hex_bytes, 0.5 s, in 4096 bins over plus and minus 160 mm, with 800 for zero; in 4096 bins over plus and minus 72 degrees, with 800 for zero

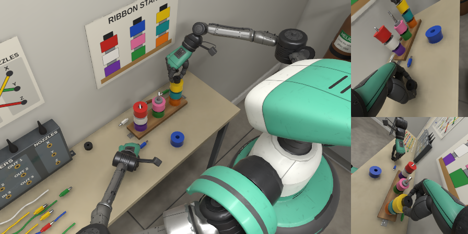R 67 916 891, 0 100 0, -81 0 -58, 16, tips 15 26 124, 15 68 125, 6 44 64, -10 41 57, -22 41 52. L -85 1065 576, 0 100 0, -1 0 -100, 16, tips 15 -25 124, 15 -68 125, 7 -44 68, -10 -40 61, -21 -40 55. Base. Camera 1081, 5 80 60, 100 -7 0

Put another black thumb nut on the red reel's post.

80D7FB80780B805C5BFE6800800800800800800800800800800800800800800800800800800800800800FDF8008008008008008008017FF7E18017F57F17FE7F87F3800800800
